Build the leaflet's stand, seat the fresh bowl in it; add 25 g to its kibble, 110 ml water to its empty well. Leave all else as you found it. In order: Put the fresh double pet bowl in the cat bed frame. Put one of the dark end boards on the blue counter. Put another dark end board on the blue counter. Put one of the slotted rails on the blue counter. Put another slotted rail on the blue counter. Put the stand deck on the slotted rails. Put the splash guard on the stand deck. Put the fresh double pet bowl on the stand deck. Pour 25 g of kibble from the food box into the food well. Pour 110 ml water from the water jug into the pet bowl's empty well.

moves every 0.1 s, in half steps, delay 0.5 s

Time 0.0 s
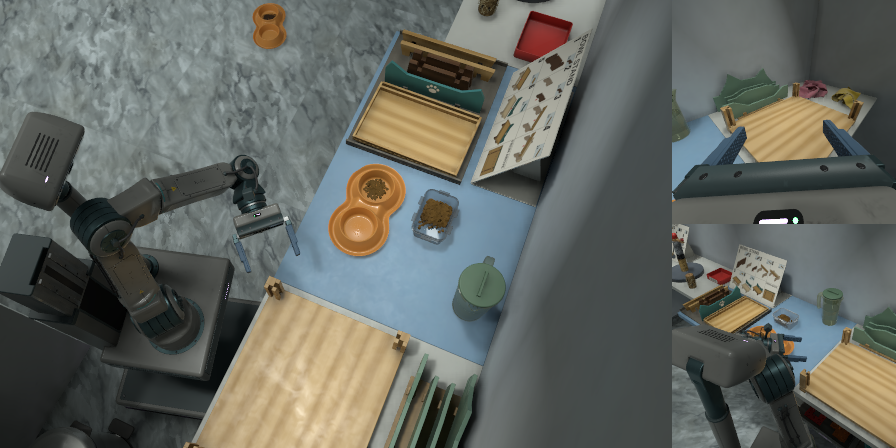C567 R452820359536523409408490462110e371768361

hold
E509502
E531506
E564512
E599518
E629523
E648527
E653528
E645527
E624522
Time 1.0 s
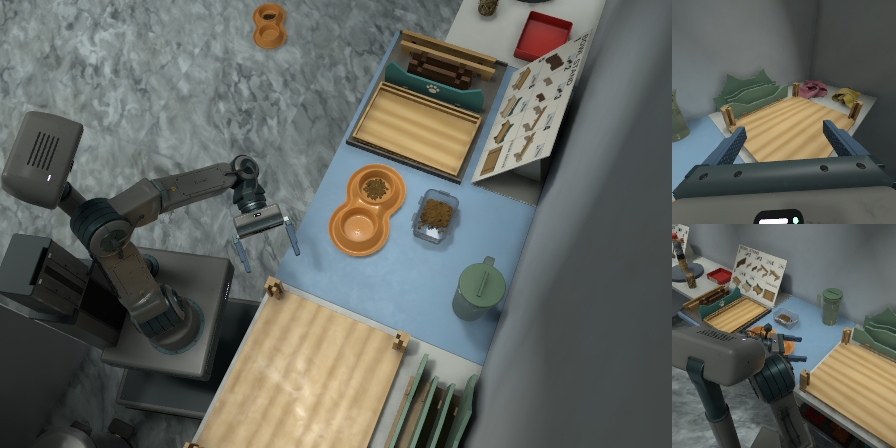C567 R452820359536523409408490462110e371768361

E592516
hold
hold
hold
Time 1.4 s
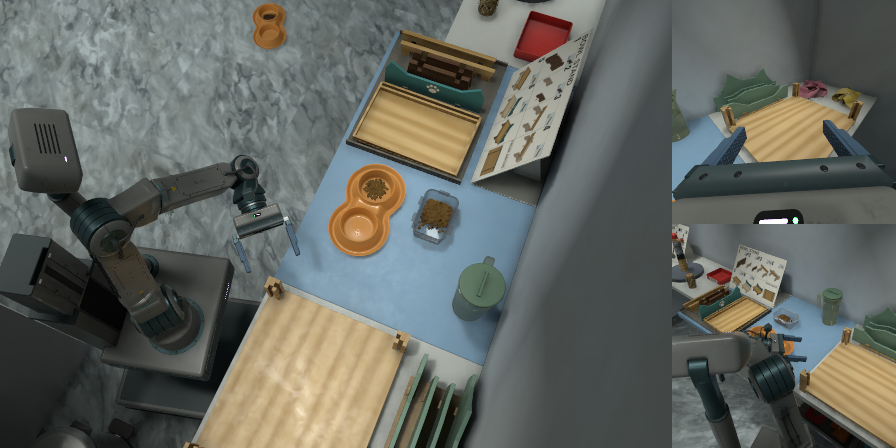C567 R452820360536523409408490462110e371768361

hold
hold
hold
hold
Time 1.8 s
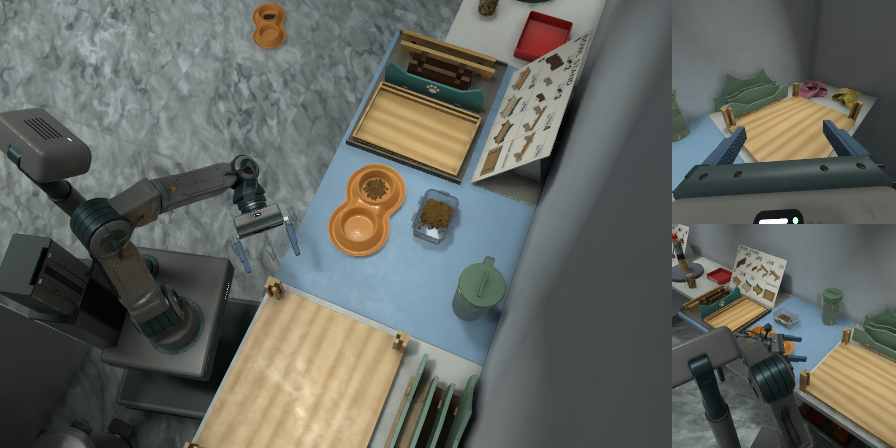C567 R452820360536523409408490462110e371768361

R500498500
R500488500e500488500
R500472500e500472500
R500454500e502458496
R500444500e505452486
R500446500e504452489
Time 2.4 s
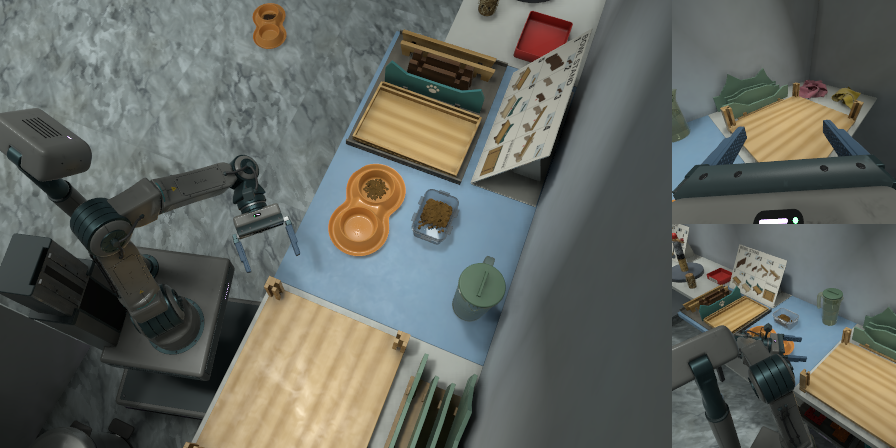C567 R452820360536523409408490462110e371768361

R499454498e500454500
R499456498e498454504
R499458498e496454505
R502466499e493458515
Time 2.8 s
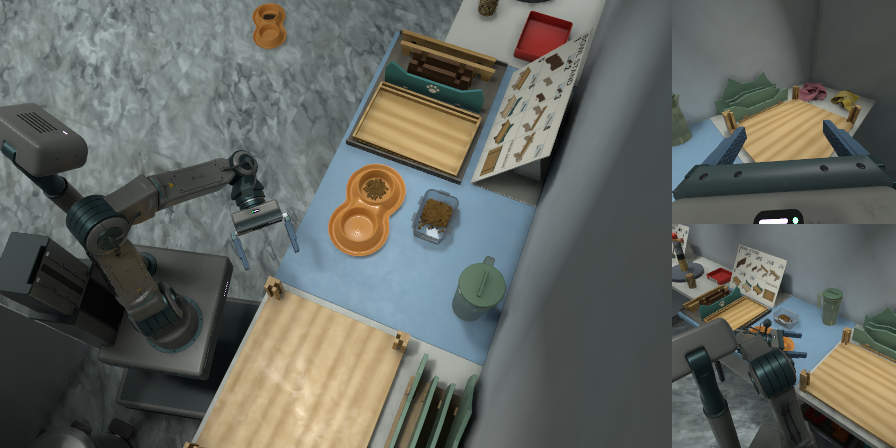C567 R452812360536523409408491461110e372761360

R500484500e495476514
hold
hold
hold
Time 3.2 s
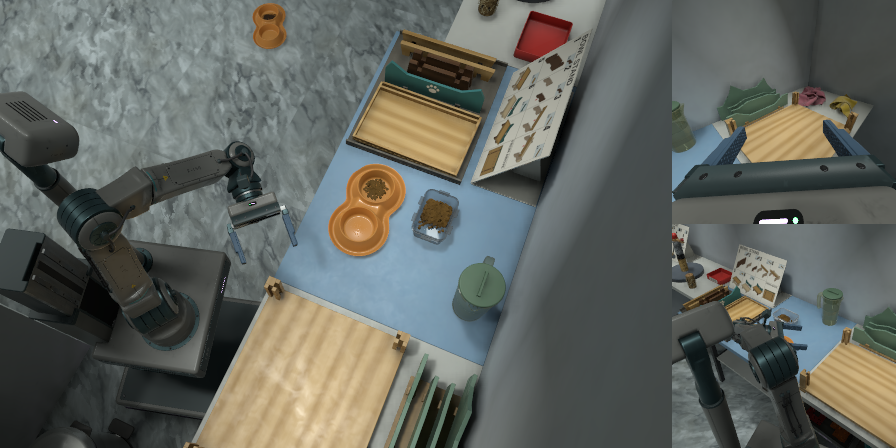C567 R452801359536523409408490461110e372751360

hold
hold
B500500497
B499500492
